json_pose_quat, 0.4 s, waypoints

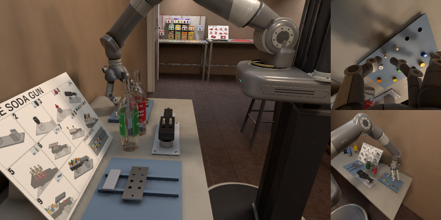R 690 -95 70, -5 -6 -100, -54 -84 8, 21, tips 0 -23 176, 30 122 159, 0 21 178, -30 124 157. Base. Camera 298 879 451, 15 -91 -39, -98 -17 2
{"arm": {"position": [0.690, -0.095, 0.070], "rotation": [0.037, 0.959, -0.282, -0.013], "gripper": 0.021, "thumb": [0.000, -0.023, 0.176], "index": [0.030, 0.122, 0.159], "middle": [0.000, 0.021, 0.178], "ring": [-0.030, 0.124, 0.157]}, "base": [0.000, 0.000, 0.000]}

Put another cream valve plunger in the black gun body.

{"arm": {"position": [0.690, -0.095, 0.057], "rotation": [0.037, 0.959, -0.282, -0.012], "gripper": 0.012, "thumb": [0.000, -0.018, 0.176], "index": [0.030, 0.125, 0.157], "middle": [0.000, 0.016, 0.178]}, "base": [0.000, 0.000, 0.001]}
